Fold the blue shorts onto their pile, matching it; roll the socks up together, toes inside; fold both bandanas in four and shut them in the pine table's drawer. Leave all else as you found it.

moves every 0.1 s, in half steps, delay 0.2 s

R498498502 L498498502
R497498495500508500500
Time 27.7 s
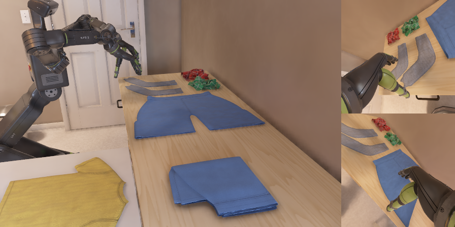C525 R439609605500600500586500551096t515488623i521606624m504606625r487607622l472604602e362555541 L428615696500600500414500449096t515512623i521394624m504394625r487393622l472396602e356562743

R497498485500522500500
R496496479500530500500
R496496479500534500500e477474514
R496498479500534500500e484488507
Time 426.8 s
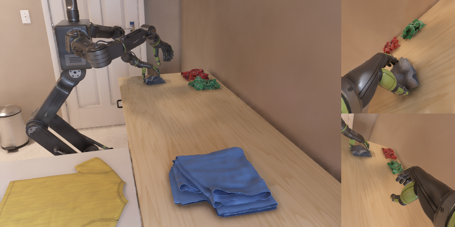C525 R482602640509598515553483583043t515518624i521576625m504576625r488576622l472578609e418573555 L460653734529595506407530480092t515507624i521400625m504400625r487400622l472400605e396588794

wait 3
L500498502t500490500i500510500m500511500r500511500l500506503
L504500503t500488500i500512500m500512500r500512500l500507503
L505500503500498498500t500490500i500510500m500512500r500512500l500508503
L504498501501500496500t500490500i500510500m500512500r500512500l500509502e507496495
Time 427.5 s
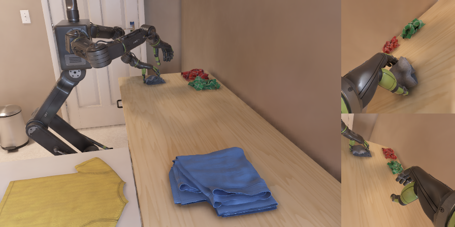C525 R482602640509598515553483583043t515518624i521576625m504576625r488576622l472578609e418573555 L460654734529595506407530480087t515504625i521403626m504402625r487402622l472401605e396589793

L504498501501500496500t500489500i500511500m500512500r500512500l500509501
L504498501501500496500t500490500i500510500m500505500r500505500l500508501
L504500503501500496500t500498500i500504500m500504500r500504500l500506500
L504500503501500496500t500498500i500503500l500505500
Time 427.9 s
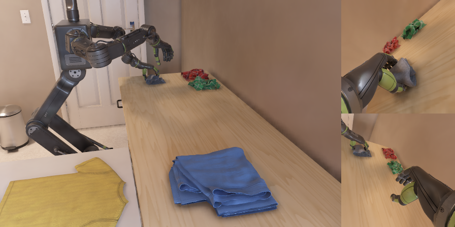C525 R482602640509598515553483583043t515518624i521576625m504576625r488576622l472578609e418573555 L461654735531595507407532480056t515490625i521418626m504419625r487419622l472414609e397588793

L504500503501500496500t500497500
L504498501501500494500
L504498503501500494500t500494499i500505499m500503499r500507500l500507500
L504500503501500494500t501488498i500508499m500505499l500508500
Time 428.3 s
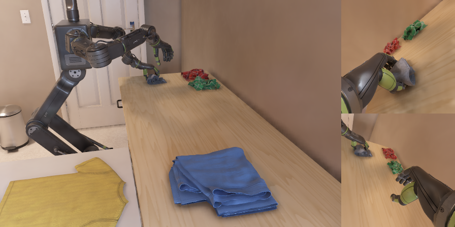C525 R482602640509598515553483583043t515518624i521576625m504576625r488576622l472578609e418573555 L463655735534594507408534480047t515486625i521423626m504423625r487423622l472421609e397589793

L504500503501500494500i500508499r500506500
L502500500502500492500t500495499m500504500r500504500l500504500
L502500500502500492500m500503500r500505500l500504500
L504500501502500492500t500502500i500501500l500504500
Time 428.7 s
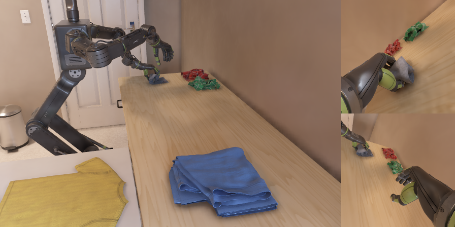C525 R482602640509598515553483583043t515518624i521576625m504576625r488576622l472578609e418573555 L464655735538592509410539481030t516475623i521431625m504428624r487430622l472429609e397591792

L504500501502500492500t500502501r500503500l501503500
L502500500502500492500m500501501r500502500
L502498502501500494500t500501501l500501500
L500498502r500502500l500501500
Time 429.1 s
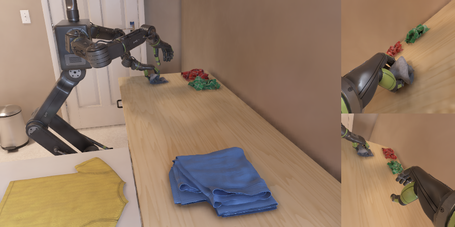C525 R482602640509598515553483583043t515518624i521576625m504576625r488576622l472578609e418573555 L465655735543590510412544481030t515476623i521432625m504430624r487434622l472433609e397592792

Lm500501500l500502500
hold
Lm500501500r500501500
hold
L498498500500500502500
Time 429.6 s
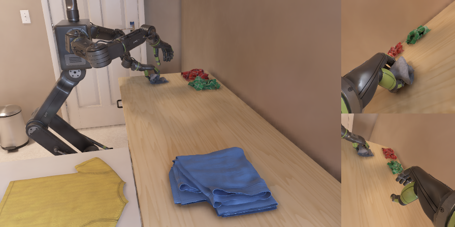C525 R482602640509598515553483583043t515518624i521576625m504576625r488576622l472578609e418573555 L466655735545589510413546481031t515478624i521432625m504432625r487437622l473435609e397593792

L502494502498500512500
L504490503493502523500l500501500
L504488503492502531500e509458504
L504488503493500533500i500501501r500501500
L504488503493500531500
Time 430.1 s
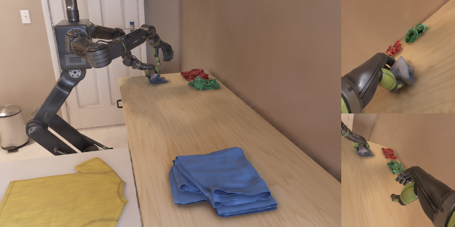C525 R482602640509598515553483583043t515518624i521576625m504576625r488576622l472578609e418573555 L466655736537593508409538481031t515478624i521432625m504432625r487437622l473435609e397590792

L504490501493500531500m500501500
L504490503493498531500t500498500i500502500r500501500l500501500
L504488501493498531500m500501500
L504488501493500531500m500501500r500502500
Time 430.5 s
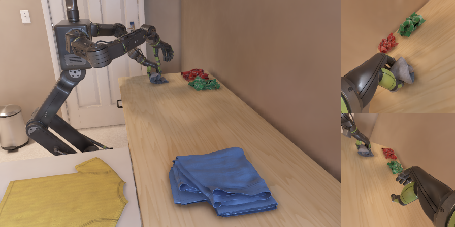C525 R482602640509598515553483583043t515518624i521576625m504576625r488576622l472578609e418573555 L466653736514599503403514480030t515478624i521433626m504432625r487438622l473436609e400582792

L504490503493500531500m500502500l500501500e519472488
L504492503492500531500t500498500i500501500e519474486
L502492500491500533500l500501500
L502492500493500531500i500502500r500501500l500501500
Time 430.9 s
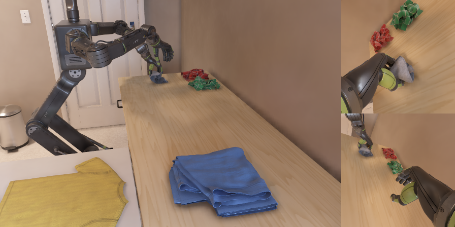C525 R482602640509598515553483583043t515518624i521576625m504576625r488576622l472578609e418573555 L466651736491600498403490480028t515477624i521434626m504434625r487439622l472437609e403576790

L502496502493500531500t499498500m500501500r500502500l500501500
L504496503493498531500l500501500
L504498501493498533500i500502500m500502500l500501500
L502500500493500531500t500498500r500502500l500502500
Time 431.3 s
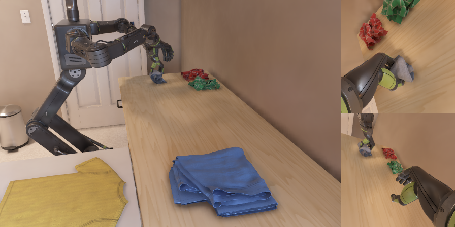C525 R482602640509598515553483583043t515518624i521576625m504576625r488576622l472578609e418573555 L466650736468594493408467481025t515475625i521435626m504435625r487440622l472439609e407573787

L502500502493500531500m500502500
L502502502493500531500t500497500i500502500l500502500
L502500500493500531500m500502500r500502499
L502502500493500531500i500503500l500501500
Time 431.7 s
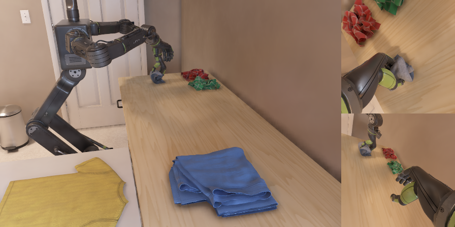C525 R482602640509598515553483583043t515518624i521576625m504576625r488576622l472578609e418573555 L467650736446583489418445483022t515474625i521437626m504437625r487442622l472440609e413575781

L502502502493500531500t500497499i500503499m500502500r500502500l500502500
L502500502493500531500r501502500
L500500502494500527500m500502500
L498500500496500518500
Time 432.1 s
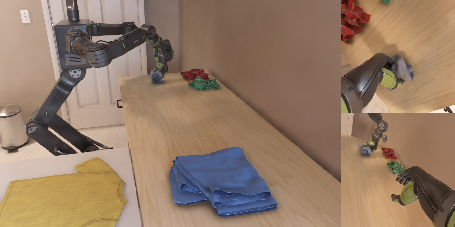C525 R482602640509598515553483583043t515518624i521576625m504576625r488576622l472578609e418573555 L467650736428568485434426486019t515473625i521439626m504439625r487444622l472442609e419579772

Lr500501500
hold
hold
hold
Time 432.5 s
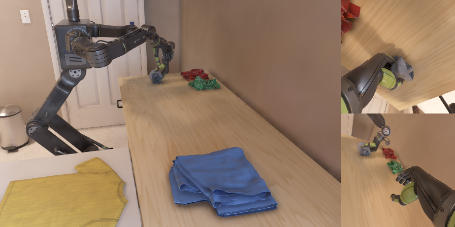C525 R482602640509598515553483583043t515518624i521576625m504576625r488576622l472578609e418573555 L467650736419556483445417489017t515472624i521439625m504440626r488445622l472443609e423582765

hold
L502496502502500490500t500498500m500499500r500499500e496484511
L505494505504498482500t500506501i500492501m499490501r499489502l499490503
L505496505504498480500t500519501i500477501m500481501r499472502l497476502
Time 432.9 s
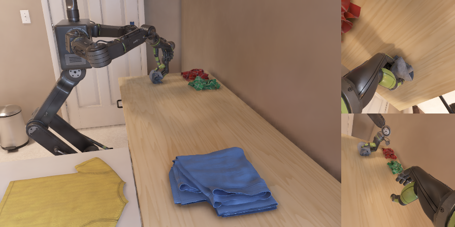C525 R482602640509598515553483583043t515518624i521576625m504576625r488576622l472578609e418573555 L467650736419557483444418488017t515472624i521439625m504440626r488445622l472443609e423582765

L507500506504500480500t500526500i500474501m500471500r500469500l501470499
L509500504503500484500t500521499i500477499m500478499l501479498
L509500504503500486500m500486499r501489498l502487497
L509500504502500488500r500492499l501493498
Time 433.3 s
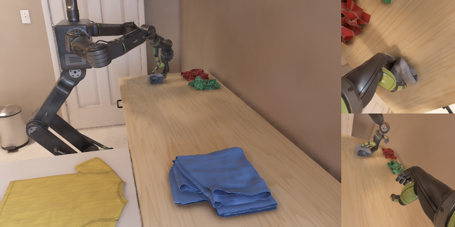C525 R482602640509598515553483583043t515518624i521576625m504576625r488576622l472578609e418573555 L469650736429568485433427486062t515493625i521416627m504416627r487416624l471416610e420578771

L509500504502500488500r500495499l501494498
L511500504503500486500
L511500504503500484500
L509498504504500480500
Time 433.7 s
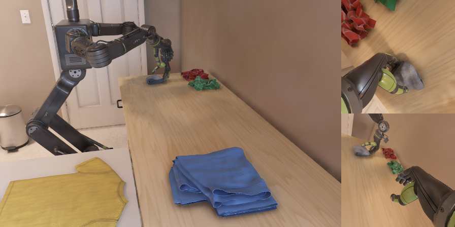C525 R482602640509598515553483583043t515518624i521576625m504576625r488576622l472578609e418573555 L472651737435575486427433484078t515500624i521407626m504407626r487407622l472406607e419577772

L509496504504500480500
L509496504504500482500
L511498504504500482500
L511498504503500484500
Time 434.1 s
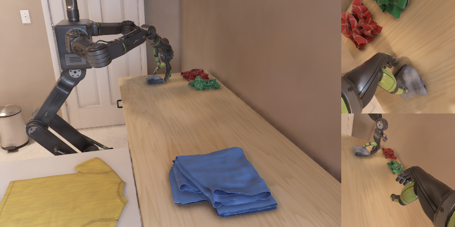C525 R482602640509598515553483583043t515518624i521576625m504576625r488576622l472578609e418573555 L475651738445583489419444482078t515500624i521407626m504407626r487406622l472405607e417576775

L510496502501500486500
L510496502500500488500
L511498504502500488500
L509498504502500488500
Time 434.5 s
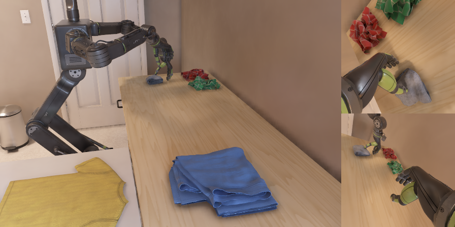C525 R482602640509598515553483583043t515518624i521576625m504576625r488576622l472578609e418573555 L478651738455589490413454481078t515500624i521407626m504407626r487406622l472405607e416575777

L507498504502500490500
L505498503502500492500
L504498503501500494500e500492500
hold
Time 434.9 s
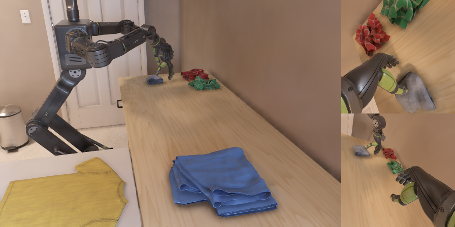C525 R482602640509598515553483583043t515518624i521576625m504576625r488576622l472578609e418573555 L481651739462592491410461481078t515500624i521407626m504407626r487406622l472405607e415575778

L500498500500500498500
hold
L498498502
hold
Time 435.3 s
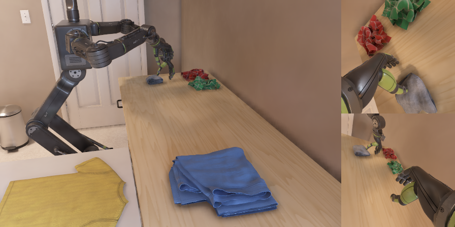C525 R482602640509598515553483583043t515518624i521576625m504576625r488576622l472578609e418573555 L482651739464593492409463480078t515500624i521407626m504407626r487406622l472405607e415574779

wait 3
L498498502
hold
hold
R513514515498500500500t500504499r500498500l500498500 L498484502501502496500t500488500i500511500m500511500r500512500l500508502
R530530531496500501500t500509499i500497500m500499500 L500472502501504494500l500509502
R537536540t500504500i500499500m500500501 L505468503501506494500t500488500i500511500m500512500r500512500l500512502
R537536540496502501500t500508499i500496500m500498500 L505472503501506494500t500489500i500511500m500511500r500510500l500512500
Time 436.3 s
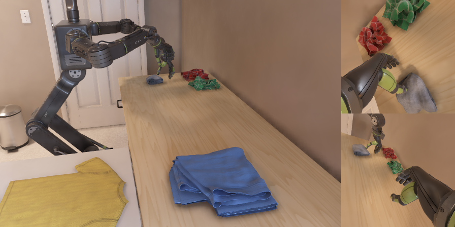C525 R484604642509599514553483583041t515520624i521576625m504576625r488575622l472577609e419573556 L482649739466594493408465481066t515494625i521413626m504413626r487413622l472410608e415573779

R533536539496502501500t500496500i500500501m500498500 L505474503501504494500t500491500i500505500m500506500r500505500l500505500
R530534541498500502500t500495501 L508476502502504492500t500498500i500505500m500505500r500505500l500504500
R530536541498500502500t500494501i500501500 L510478500502508492500t500498500l500502500
R530536541496500501500 L511480498500512490500t500497499i500504499m500503499
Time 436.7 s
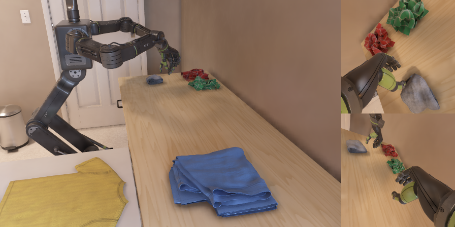C525 R492613650507599511554487583035t515524623i521573626m504574625r488574622l472576609e429576564 L484644740470595495406469484042t515481624i521424626m504424626r487424622l472421609e414571780

R530536543496500501500 L513482495500516488500t500498500i500501500m500501500
R529536545496500501500 L517482489500516488500
R527536547 L519484486500516490500m500499500
R525534546498500502500e531508549 L522486482498516489500
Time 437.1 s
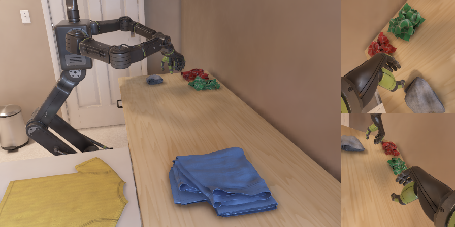C525 R499621659505600508554490584039t515520624i521574625m504573625r488574622l472576609e437580573 L487640739477597499403477493038t515480624i521427625m504427626r487426622l472424609e413569781

R526534544498500502500 L523488480499514487500
R527532547496500501500 L523488478500516488500
R527532547496502501500 L523492478500516488500
R527528548498502502500 L523496478500516490500
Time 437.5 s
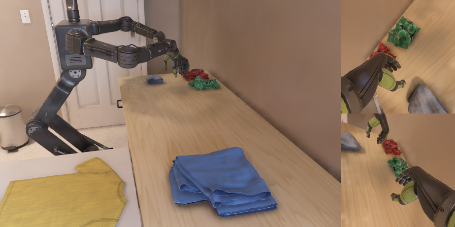C525 R505629669504600506554493584039t515520624i521574625m504573625r488574622l472576609e443582584 L493638735485599500401485504039t515480624i521426626m504426625r487426622l472424609e414570780

R527528548498500502500 L523502476498516491500
R527528548496500501500 L526504473498518491500e517508479
R527528548 L526508473498516491500
R526526550498502502500 L529510469498518491500
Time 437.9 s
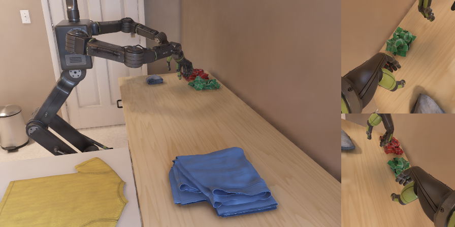C525 R511636679502600503555496584039t515520624i521574625m504573625r488574622l472576609e449585597 L498638730492600501402492516039t515480624i521426626m504426625r487426622l472424609e416571777

R526524552498502502500 L530516465498518491500
R524520550496502501500 L528518465498516491500
R514512531 L517512477499510494500
hold
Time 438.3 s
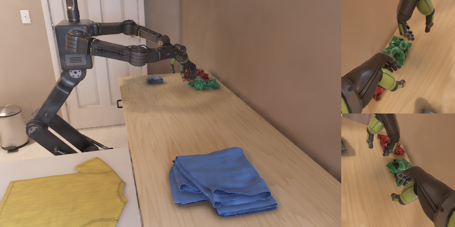C525 R517643690500600501555499583039t515520624i521574625m504573625r488574622l472576609e452587613 L506641723498600500404498529039t515480624i521426626m504426625r487426622l472424609e420574772

hold
L496498499500500500500
hold
hold
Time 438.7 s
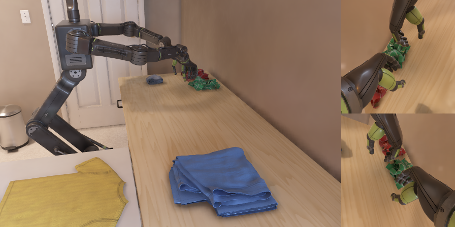C525 R519644693500600500556500583039t515520624i521574625m504573625r488574622l472576609e452588620 L507642721500600500405500532039t515480624i521426626m504426625r487426622l472424609e421577769

hold
hold
L496496497
hold
hold
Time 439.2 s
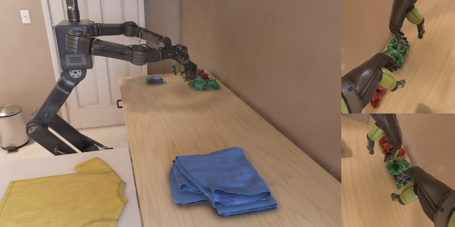C525 R519644693500600500556500583039t515520624i521574625m504573625r488574622l472576609e452588619 L507642721500600500405500532039t515480624i521426626m504426625r487426622l472424609e421577769

hold
B503499500
B513497502
B526494503
B535492504
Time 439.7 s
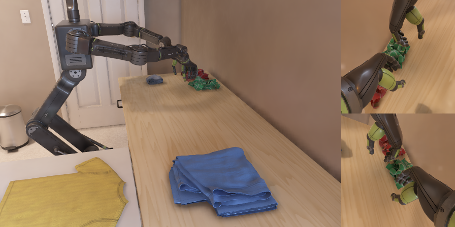C525 R519643693500600500556500583039t515520624i521574625m504573625r488574622l472576609e452588619 L507642721500600500405500532039t515480624i521426626m504426625r487426622l472424609e422577769

B536492504
B530494504
B517496502
hold
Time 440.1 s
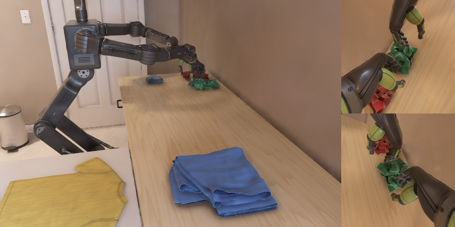C525 R533644694500600500555500584039t515520624i521574625m504573625r488574622l472576609e466588621 L521643723500600500405500531039t515480624i521426626m504426625r487426622l472424609e434577769

L484488499
hold
hold
hold
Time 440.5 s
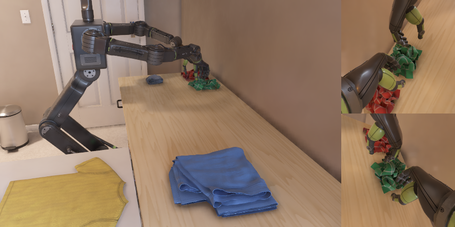C525 R536643695500600500554500584039t515520624i521574625m504573625r488574622l472576609e471587619 L524641723500600500405500531039t515480624i521426626m504426625r487426622l472424609e438576770

hold
hold
hold
hold
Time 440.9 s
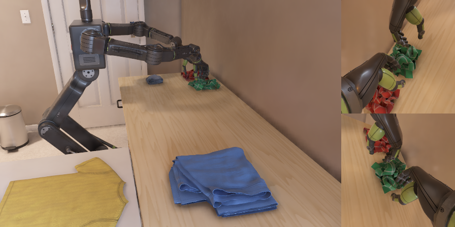C525 R537644695500600500555500584039t515520624i521574625m504573625r488574622l472576609e471588621 L525642723500600500405500531039t515480624i521426626m504426625r487426622l472424609e438577769

hold
R493508492500498500500 L498508500500494500500
R486516487 L498516500500488500500
R483522482500496500500 L496520499500486500500
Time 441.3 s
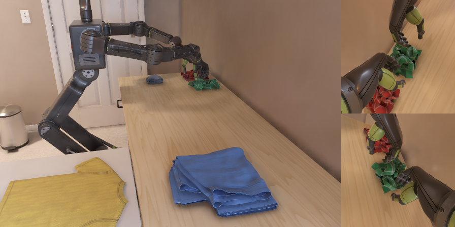C525 R536644695500600500555500584039t515520624i521574625m504573625r488574622l472576609e471588620 L525642723500600500405500531039t515480624i521426626m504426625r487426622l472424609e438577770

R485520485500496500500 L496518499500484498500
R486522489500496500500 L496520499500482498500
R489522492500496500500 L496522499500482500500
R493522494500496500500 L496522499500486500500
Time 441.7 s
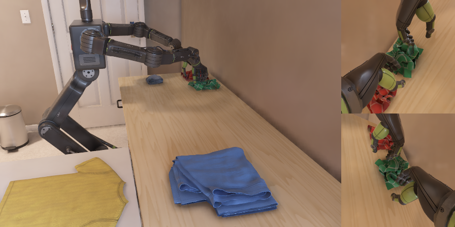C525 R534648692500600500552500585039t515520624i521574625m504573625r488574622l472576609e470590616 L524646723500600500402500521039t515480624i521426626m504426625r487426622l472424609e439578769

R496520497 L498518500500490500500
R496518499 L498516500500494500500
R498516502 L498514500
R499514504 L498512500500498500500
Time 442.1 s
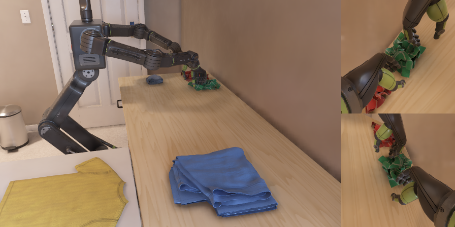C525 R533653691500600500550500586039t515520624i521574625m504573625r488574622l472576609e469593616 L524651723500600500401500510039t515480624i521426626m504426625r487426622l472424609e439581767

R499514504 L500512500
R499512504 L500514500500498500500
R501512506 L500512498
R503512507 L500510498500498498500
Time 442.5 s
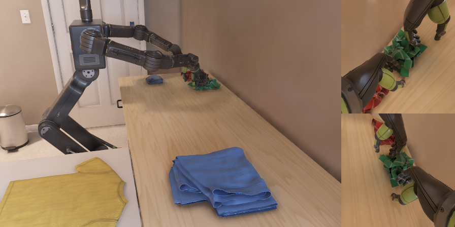C525 R533657691500600500550500586039t515520624i521574625m504573625r488574622l472576609e469595617 L525655723500600500400500508039t515480624i521426626m504426625r487426622l472424609e439583766

R503512507 L500510500
L500506500500498500500
R498500502
hold
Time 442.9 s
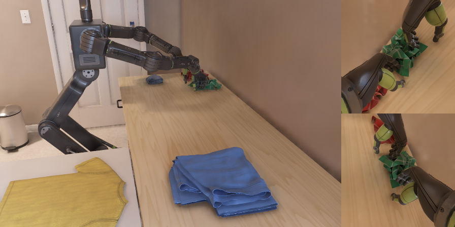C525 R534660693500600500550500586039t515520624i521574625m504573625r488574622l472576609e468597621 L525658723500600500400500507039t515480624i521426626m504426625r487426622l472424609e440585765

hold
L496498499
R496500499 L496500499
R496502499 L498502500
R498504500 L498504500
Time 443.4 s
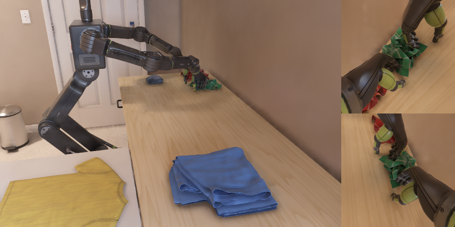C525 R534661693500600500550500586039t515520624i521574625m504573625r488574622l472576609e468597621 L525658723500600500400500507039t515480624i521426626m504426625r487426622l472424609e440585764

R498502500 L498502500
R496502499 L498502500
R496504499500498500500 L498504500
Rm500501501
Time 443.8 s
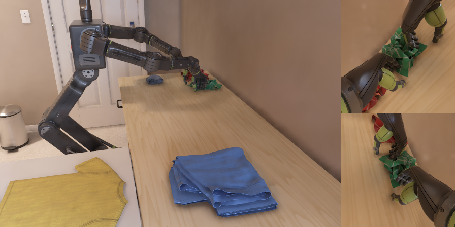C525 R534661693500600500550500586038t515520624i521573625m504573625r488574622l472576609e468597622 L525659723500600500400500507039t515480624i521427626m504426625r487426622l472424609e440585764

R498502500
Rm499502501
L496504499
Li500499500
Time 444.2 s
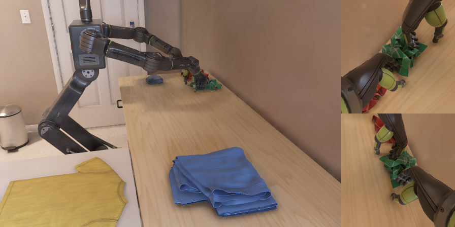C525 R534661693500600500550500587038t515520624i521573625m504573625r488574622l472576609e468598622 L526659723501600500400501507038t515480624i521427625m504426625r487426622l472424609e440586764

Ri500500501m500502501
hold
Li500499500
R496504497
R498504500502502500500t500505500i500493500m500495500r500495500l500496500 L498504500500500498500t500495500i500504500m500505500r500505500l500505500
R498504502507502497500 L500506500501500494500
R498504502507500497500t500505500i500493499m500494500r500495500l500495500 L500506500501500494500t500494500i500504500m500505500r500505500l500505500
R500506502505500497500t500505500i500492499m500495500r500495500l500495500 L502506500501500494500i500505500m500505500r500505500l500505500
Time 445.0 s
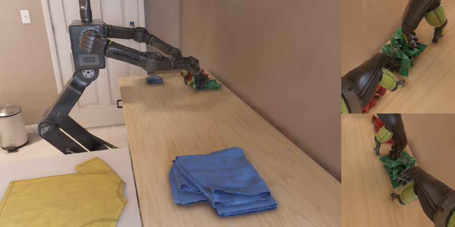C525 R534661693501600501550499587036t515521624i521572626m504572626r488573622l472575609e468598622 L526659723502600500400502507038t515480625i521428625m504427625r487427622l472425609e440586764

R503506505t500505500m500494500r500495500l500495500 L504506501t500493499m500505500r500505500l500505500
R501506504502500498500t500506500i500495500m500494500r500495500l501494500 L506506501499500496500t500493499i500505500m500505500r500505500l500505500
R501506506504500499500t500507500i500496501m500494500r500495500l501494500 L506506501499500496500t500493500i500505500m500505500r500505500l500505500
R501504504505500497500t500507499i500496500m500494499r500495500l500494500 L504504501499500494500i500505500m500505500r500505500l500505500
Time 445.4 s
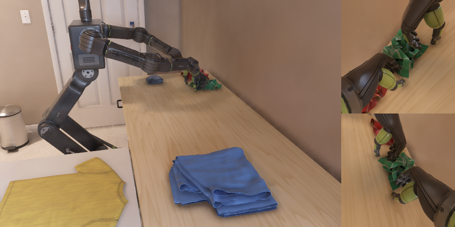C525 R534661694503600505550494586025t515523625i521562625m504565626r488566622l472569609e468599621 L526658722505600500400505507029t515478625i521434625m504434625r487434622l472432609e440586764

R501504504505500497500t500508500i500494500m500494500r500494500l500494500 L504504501t501494500i500505500m500505500r500506500l500505500
R501504504505500497500t500507500i500493500m500495500r500494500l500494500 L504506501499500494500t501492499i500505500m500505500r500506500l500505500
R501502506507500497500t500507500i500494500m500495500r500494500l500494500 L504506501499500494500t501492499i500505500m500505500r500506500l500505500
R499502506507500497500t500508499i500493498m500494499r500494500l500494500 L502504500499500494500t500493500i500505500m500505500r500506500l501505500
